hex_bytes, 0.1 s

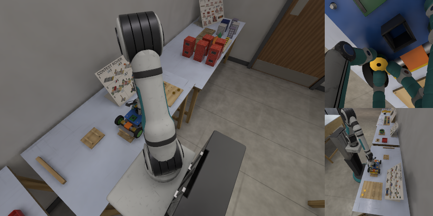R -112 768 528, 1 100 -1, 55 0 84, 20, tips 0 -19 145, 89 -29 145, 11 15 145, -10 14 144, -89 -29 146. Base. Camera 1735, 0 81 59, 100 0 0

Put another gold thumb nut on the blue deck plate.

800800800800800800F758007D881280080080080F8168117F2817814800800800800800800
